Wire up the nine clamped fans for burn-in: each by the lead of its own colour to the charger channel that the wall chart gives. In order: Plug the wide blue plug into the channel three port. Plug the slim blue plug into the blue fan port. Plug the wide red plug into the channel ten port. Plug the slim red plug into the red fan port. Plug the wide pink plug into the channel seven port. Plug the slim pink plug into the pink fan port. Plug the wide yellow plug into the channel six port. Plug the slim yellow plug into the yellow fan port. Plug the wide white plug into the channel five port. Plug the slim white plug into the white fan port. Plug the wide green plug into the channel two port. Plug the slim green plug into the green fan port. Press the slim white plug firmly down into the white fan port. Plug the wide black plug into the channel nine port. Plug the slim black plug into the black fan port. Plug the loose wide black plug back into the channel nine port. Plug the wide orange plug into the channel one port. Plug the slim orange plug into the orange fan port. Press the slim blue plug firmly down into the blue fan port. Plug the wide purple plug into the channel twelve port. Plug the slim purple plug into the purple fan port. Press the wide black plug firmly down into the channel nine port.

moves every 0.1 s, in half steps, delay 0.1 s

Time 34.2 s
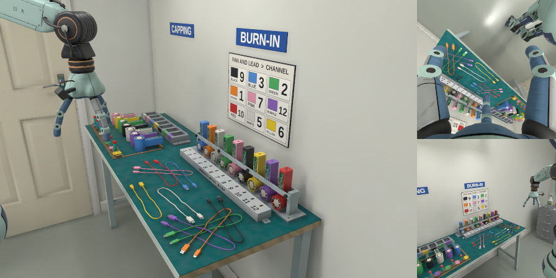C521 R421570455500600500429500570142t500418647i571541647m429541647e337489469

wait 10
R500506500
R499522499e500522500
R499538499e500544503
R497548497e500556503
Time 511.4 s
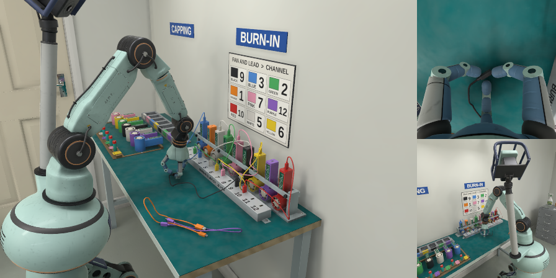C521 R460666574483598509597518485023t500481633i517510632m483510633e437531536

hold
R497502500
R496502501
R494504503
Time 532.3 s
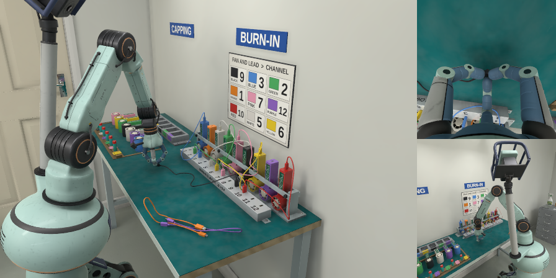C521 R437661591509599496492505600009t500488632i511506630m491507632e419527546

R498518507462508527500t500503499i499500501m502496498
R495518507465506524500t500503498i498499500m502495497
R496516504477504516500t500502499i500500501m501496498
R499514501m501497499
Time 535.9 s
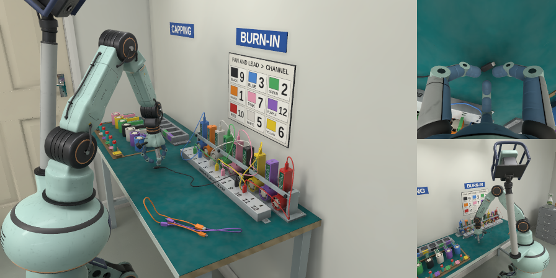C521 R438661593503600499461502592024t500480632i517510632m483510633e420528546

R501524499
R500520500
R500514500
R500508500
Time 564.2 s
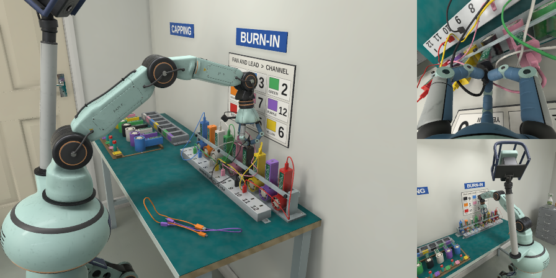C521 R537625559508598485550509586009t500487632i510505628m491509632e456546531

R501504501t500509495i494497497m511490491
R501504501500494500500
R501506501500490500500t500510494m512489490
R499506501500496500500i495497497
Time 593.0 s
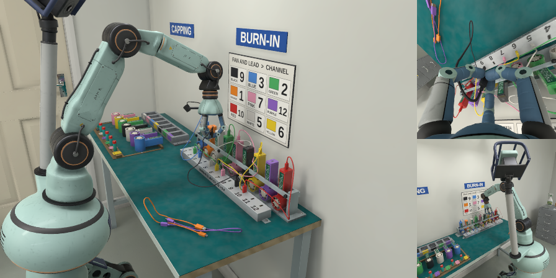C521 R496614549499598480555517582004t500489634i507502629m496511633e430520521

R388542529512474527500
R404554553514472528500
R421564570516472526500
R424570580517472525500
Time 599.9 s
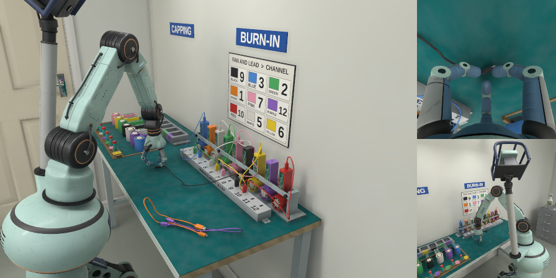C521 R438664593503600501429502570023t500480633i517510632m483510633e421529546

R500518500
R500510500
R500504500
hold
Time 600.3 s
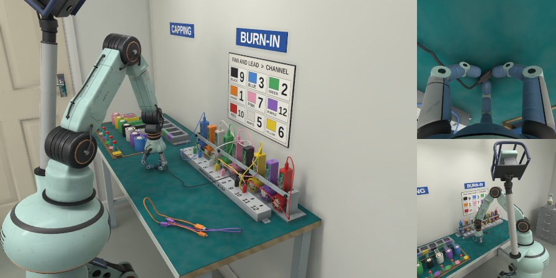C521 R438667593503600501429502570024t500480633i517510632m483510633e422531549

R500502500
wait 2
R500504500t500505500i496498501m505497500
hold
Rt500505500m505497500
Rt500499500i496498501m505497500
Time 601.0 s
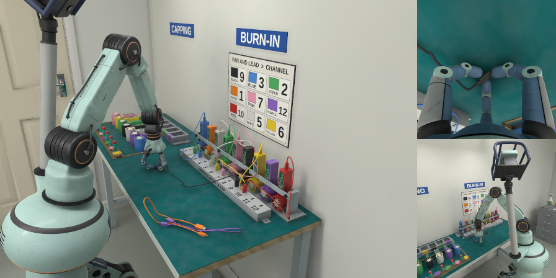C521 R438667592503600501429502570018t500484633i515509632m486508633e422531549

R503506500i496497500m501500499
Rt500499499
Ri496497500
hold
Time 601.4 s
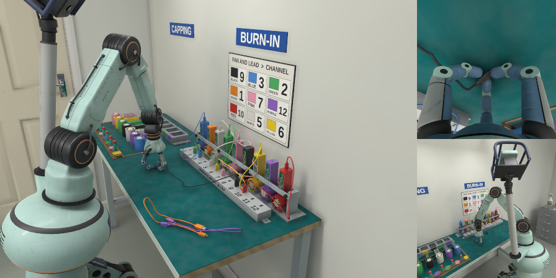C521 R438667592503600501429502570016t500483633i514509632m487507633e422531549

Ri496498501
Rt500501500i500499500m501499499
Rt500503498i497498498m504497497
Rt500505497i495497497m507496495
Ri494496497
R501502501
R501494501i495497499m505497497
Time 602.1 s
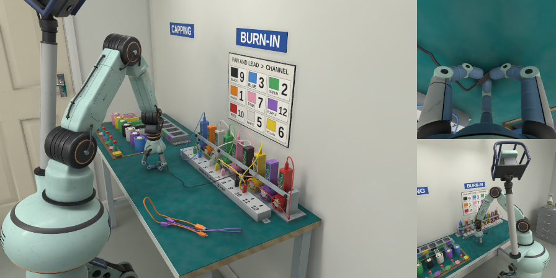C521 R438668592503600501429502570013t500485632i513508630m489507632e422531549

R503486500
R503476500t500503499i497499499m504497498
R500466500t500502499i498499499m502497498
R499464501
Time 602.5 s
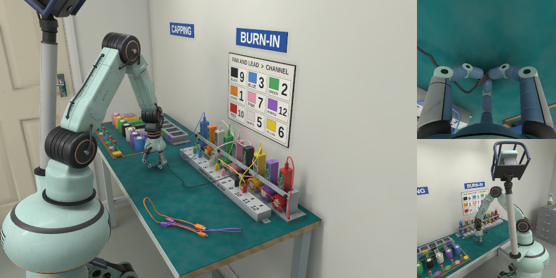C521 R439665592503600501429502570011t500485631i511506631m489507632e422529547

R500470500
R500482500m503497498
hold
hold
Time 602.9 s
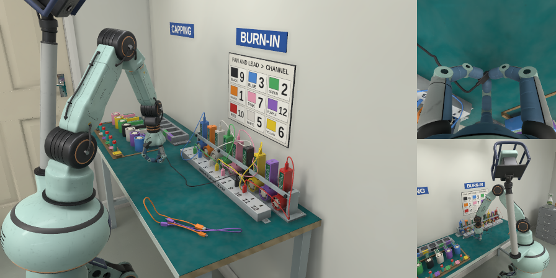C521 R438659592503600501429502570012t500485632i511507631m489507632e420526543

hold
R501480501499504499500i498499498m503496498
R501456501500508497500i497499498
R500430500500512497500
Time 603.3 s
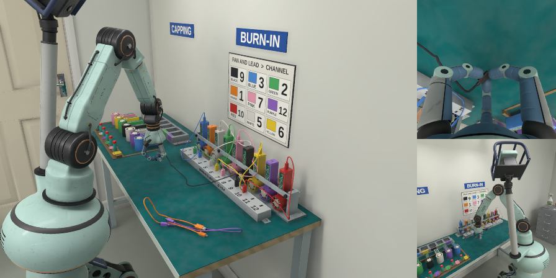C521 R438656593504600500430502571012t500485632i511506631m489507632e419525542

R503410494497518497500
R515396481496524496500t500503498m504496497
R528398463496530493500t500504498i496498497m505496496
R546416441495534491500m506496496
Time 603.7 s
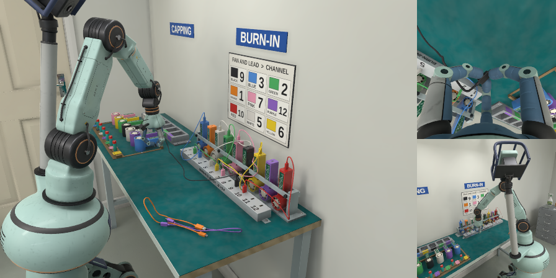C521 R441636590507600499442505581012t500485632i511507631m489506632e414517531

R560436420496536490500i495497497m506495496
R567454411496538490500t500504498
R572462407496542487500m505495496
R573466405496542487500
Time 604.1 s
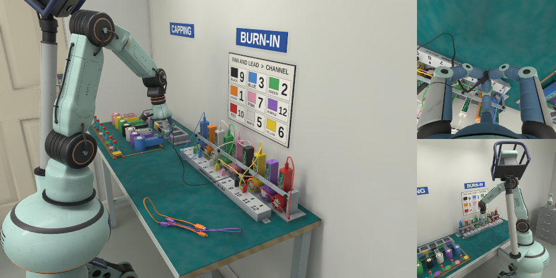C521 R453622572513599494467510594011t500485632i511506631m489506632e409511516

R573468405498542486500
R577470413498542486500
R587470420498544483500
R603476443498542483500
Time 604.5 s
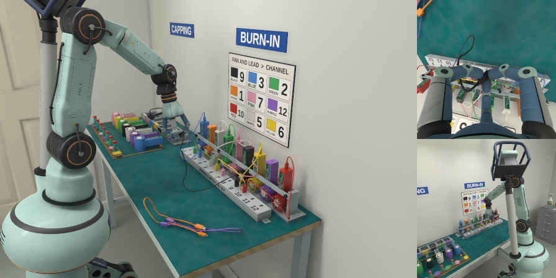C521 R470615553520597488499512599011t500485632i511506631m489506632e406509508

R613484469501540483500
R623494495501540483500
R627498514501538483500
R622502524502534485500
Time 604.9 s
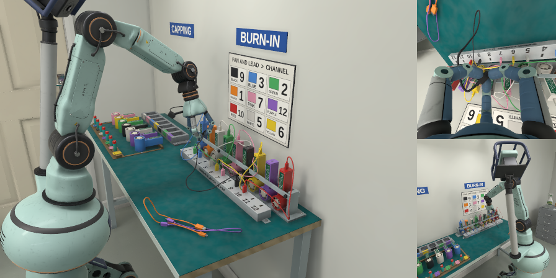C521 R494612547526595482529510595011t500485632i511506631m489506632e413512512

R622504526504530483500
R625506526504528483500
R621510528503524486500
R605520526502516490500
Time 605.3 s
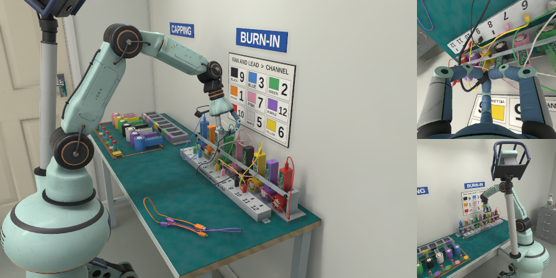C521 R517612552530593478549505587011t500485632i511506631m489506632e430521522

R581530520502508493500
R556534517
R535534511
R515524505500500497500t500503498i496498496m503496497
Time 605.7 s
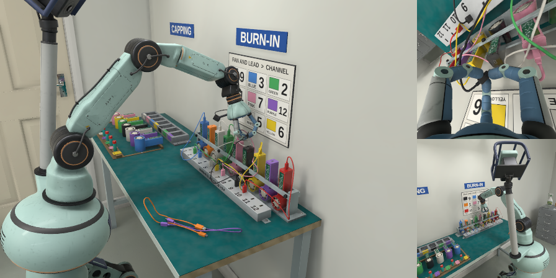C521 R536618556532592477556501583011t500485632i511506631m489506632e444533529

R504508502t500503499i497499497m502496498
hold
hold
hold
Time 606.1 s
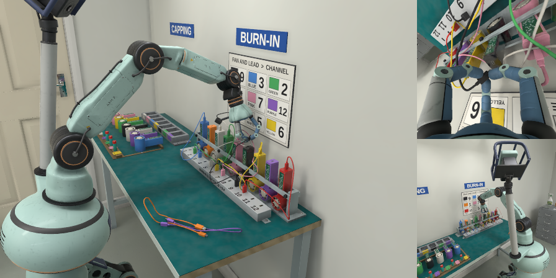C521 R537620557533592477556501583012t500485632i511506631m488506632e446535530

R497516500501496501500
R494530500504494504500
R496524498
hold
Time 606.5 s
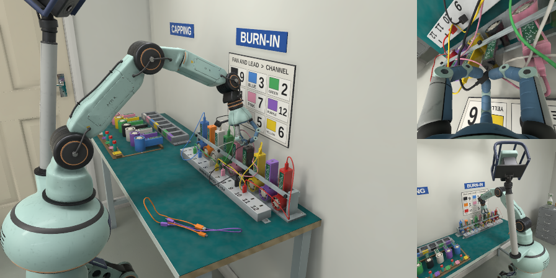C521 R537623557532592479554500584012t500485632i511507631m488506632e446535529

hold
hold
R507506499501500501500t500503498i498498498
R514510498504500502500
R514510498
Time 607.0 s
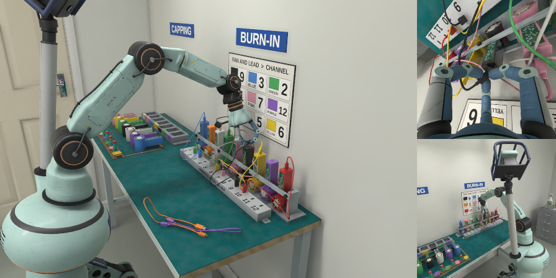C521 R537624557531593480554500584012t500485632i511506631m488506632e447536529

R507508499501500501500
R500506497498500504500
R497506497495500510500
R499504501495500515500i499498499m504497498
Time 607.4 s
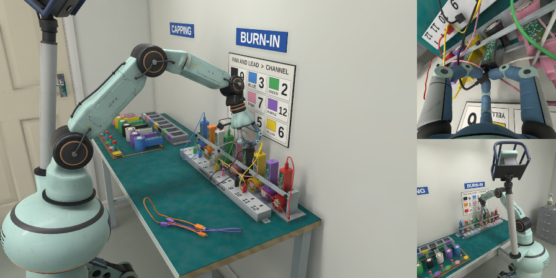C521 R539626556530594481554500584012t500485632i511507630m488506632e449537529

R500500506496500520500t500504498i498497499m505497497
R497498508498498521500
R497498511499498520500t500505497i497498498m506497496
R497496511502500517500
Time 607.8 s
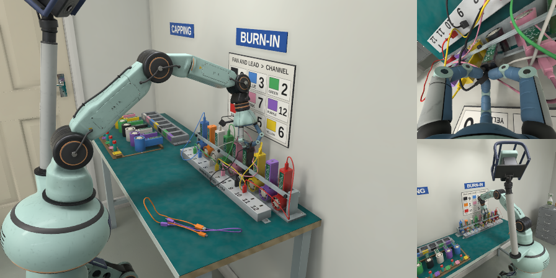C521 R538626557519596478553508584012t500485632i511506630m488505632e453543531

R497498511507500513500i497499499m507496496
R494498511508500509500
R494498511508500506500
hold
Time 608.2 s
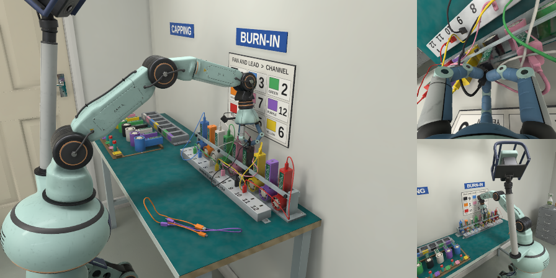C521 R537625559509598481552512585009t500485631i507504628m488507632e456547531

hold
hold
hold
R500502500503500503500t500506497i498499499m509494494
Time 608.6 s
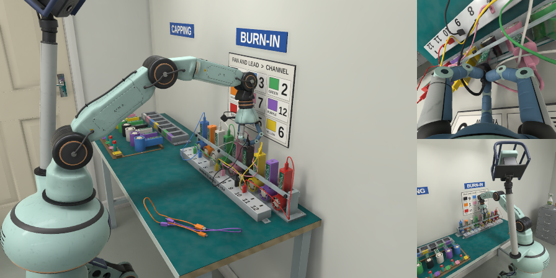C521 R537625560507598484551511585008t500485632i507504628m488507633e456547531

R501502499507500505500t500509495i495497496m513492490
R503504500506494503500
R500504503503490500500t500509495i495497496m513491490
R497506503500496500500
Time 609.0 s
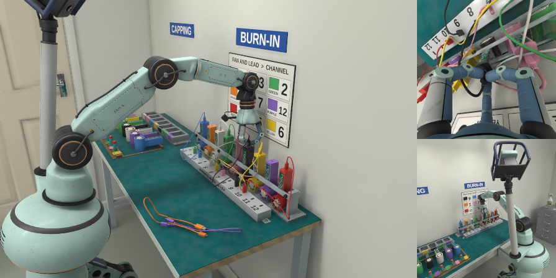C521 R537625559505599487551509586008t500486632i506504628m489508633e457548530

R496506501500506500500
R496508501500512500500
R496508501500514500500
R497510503499506501500
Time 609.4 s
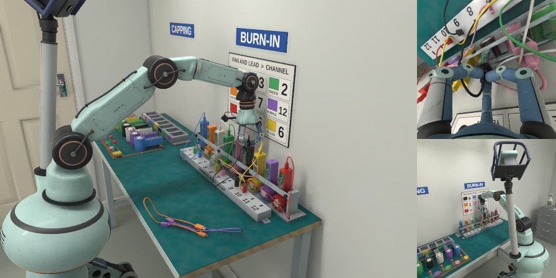C521 R537625559505599487552508585008t500486632i506504628m489508633e457547530

R498510504500494503500
hold
R497510503
R497510503500500500500
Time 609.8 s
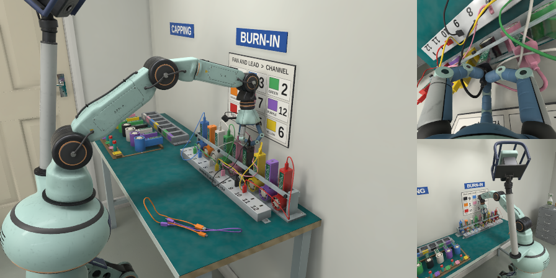C521 R537626559505599487551509585007t500486632i505503627m488507633e457548530

hold
Rt500511493i494496496m516490488
R497510506501500501500t500515490i490494492m520488483
R497510506503498503500i489493492m521488482
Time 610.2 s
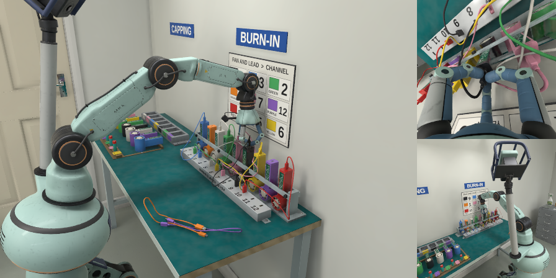C521 R537626559505599487551509585007t500486632i505504627m488507633e457548530

R497510506506492503500
R497510506507490505500m521487482
R497512506507506505500t500516489i489493491
R497512506507520505500m522488482
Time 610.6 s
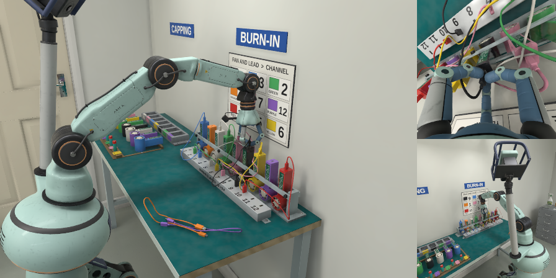C521 R537626559504599490547507588007t500485633i504503627m488507633e457547530

R495510507504512504500
R495508507501496501500
R495504510500492500500t500517488i495497497m523488480
R495502507500496500500
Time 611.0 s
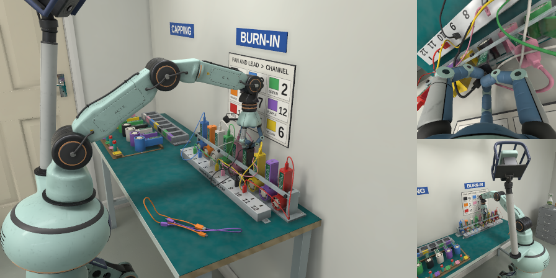C521 R537627559501600492553506585003t500487633i498499621m491507633e458548529

R495502507i497498501m520487482
hold
hold
hold
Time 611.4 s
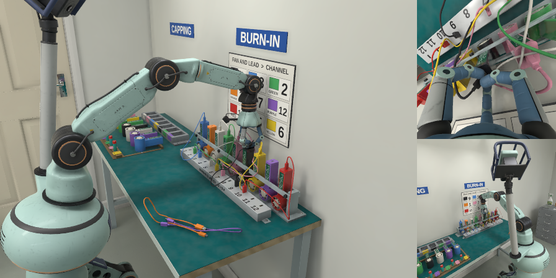C521 R537627559502600492551506586003t500487633i497499621m490507633e458548529

Rt500511493i501501506m513490488
Rt500512493i500500506m514489487
Rt500513492i499500505m515488485
Rt500514490i498499503m516488483
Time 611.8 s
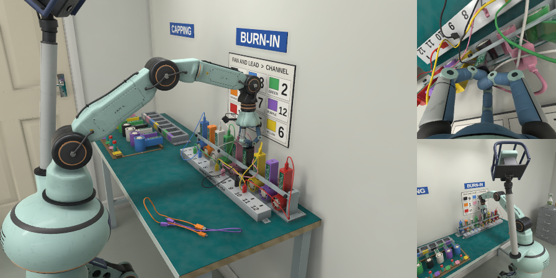C521 R536627560501600492551506586000t500493631i494496618m498504631e458548529

Rt500514489i497499502m516487482
Rt500514489m516486482
Ri498499503m515486483
Rt500509493i502501507m510490489
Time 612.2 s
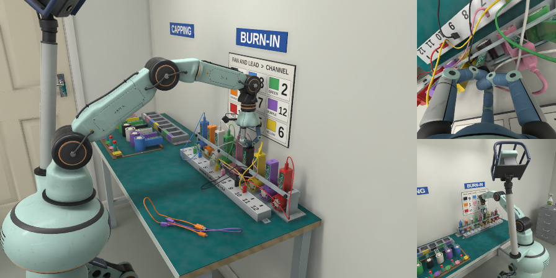C521 R537627560501600492551506586000t500495632i492495618m499505631e458548529

Rt500504497i508505511m503494495
Rt500500499i511507513m499497499
Rt500500499i512507512m498498499
Rt500502498i510506511m501496497
R501498499t500504497i509505510m503496496
R502490496t500501497i511507510m500497497
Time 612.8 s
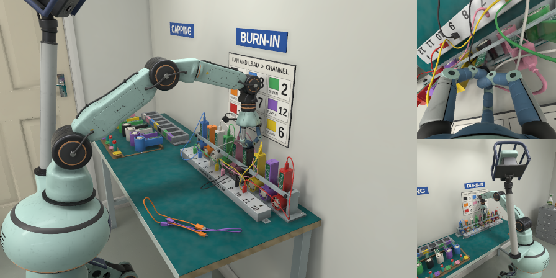C521 R537627560501600492551506586000t500493634i493495621m497506633e458548529

R502480496t500498499i514509512m496499499
R500464494t500496499i516509512m495500500
R488454487500502500500t500493499i519511511m492502499
R466454469503510500500t500485498i523513509m485505499
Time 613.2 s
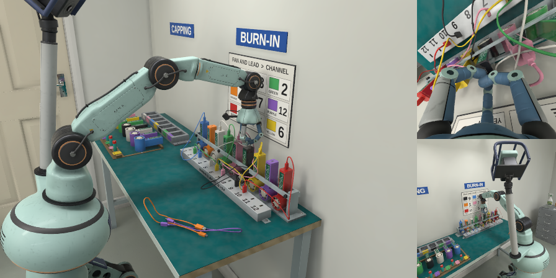C521 R537623559501600492551506586001t500489634i496498623m493508634e458547529

R444466451503520500500i519511505
R424480432504530499500
R414500421504536499500
R413520420506542500500
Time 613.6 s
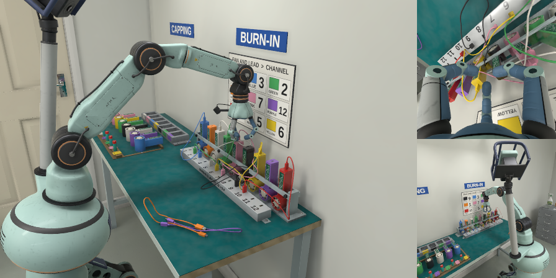C521 R526616549502600495563503578031t500475632i519511632m480512633e446532521

R424544426504544502500
R447578445504540502500
R468598465504534502500
R483598478503524503500
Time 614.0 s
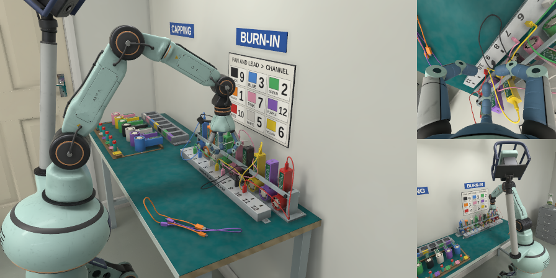C521 R510625534501600499583500555034t500474632i521512633m478513633e436522514

R492580488501512501500
R497560494
R499540496
R500518497
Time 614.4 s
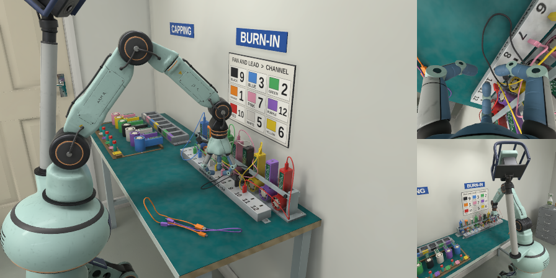C521 R507643531500600500589500545034t500474632i521512633m478513633e442526515

hold
hold
R499520501
R499542501
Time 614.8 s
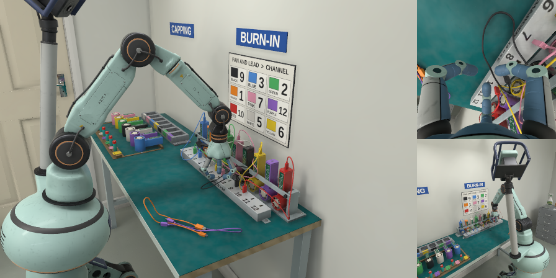C521 R507646531500600500589500545034t500474632i521512633m478513633e443527515

R500548500
R500542500t500506500i496498500m504497500
R500528500t500503499i497498498m503498498
R500514500t500504500i497498500m504498500
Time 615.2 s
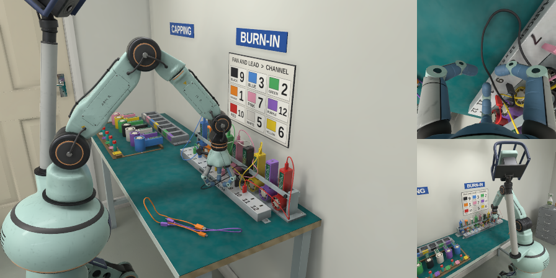C521 R507655531500600500589500545032t500476632i521512633m479512633e447531516

R500504500t500501500i498499499m502499499
R500502500t500502501i499499501m501499501
Rt500500499i498499499m502499499
Rt500504500i497498501m503498500
Rt500504500i496498500m504498500
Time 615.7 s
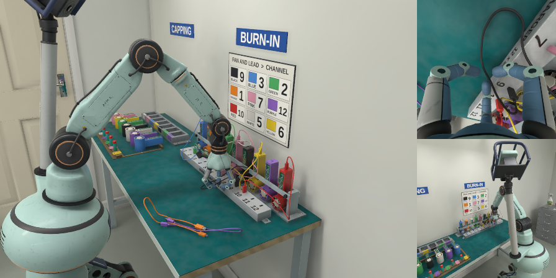C521 R507657531500600500589500545024t500480632i517510632m483510632e448532516

Rt500504501m504498501
Rt500504500i496498500m504498500
Rt500504500i496498500m504497500
Rt500504500i496498500m504497500
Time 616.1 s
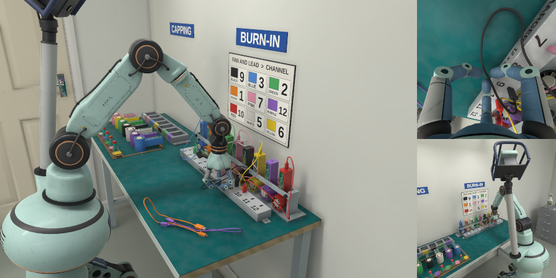C521 R507657531500600500589500545015t500484633i513508632m487508633e448532516

Rt500504500i496498500m504497500
Rt500504500i496498500m504498500
Rt500505500i496497500m505498500
Rt500505500i496497500m505498500
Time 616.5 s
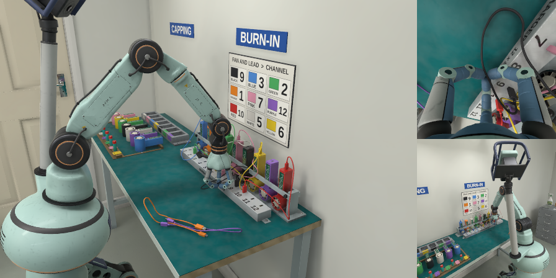C521 R507657531500600500589500545004t500490633i509505632m492504633e448532516

Rt500505500i496497500m505497500
Rt500506499i495497499m505497499
Rt500507498i494496498m506496498
Rt500503498i494495498
Rt500505497i496496497m505497496
Rt500508495i493495494m508495493
Rt500510493i490494491m511494491
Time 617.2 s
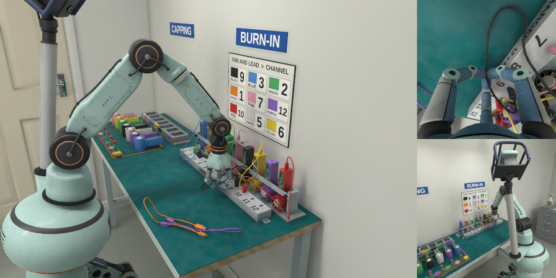C521 R507657531500600500589500545000t500492636i506504636m494503636e448532516

Ri489493491m512493491
R500494500t500510493m511493491
R499484501
R500470503
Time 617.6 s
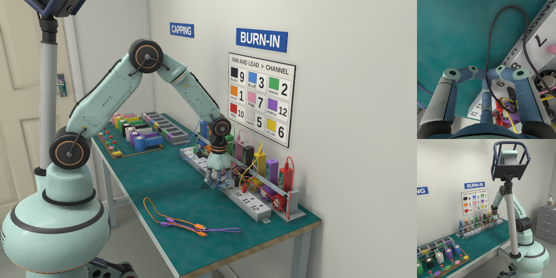C521 R507657531500600500589500545000t500493635i506504635m495504635e448532516

R500456506500502500500
R500460506
R500478503
hold
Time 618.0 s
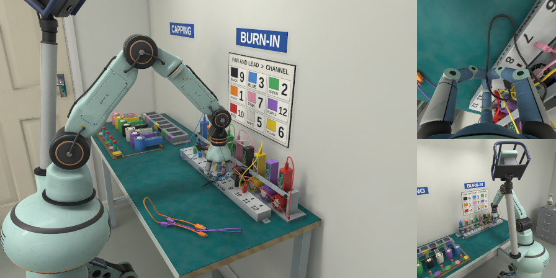C521 R507649532500600500590500544000t500493635i506504635m495504635e444528516

hold
R500470503501506499500
R500438506502512496500
R500424508502516496500
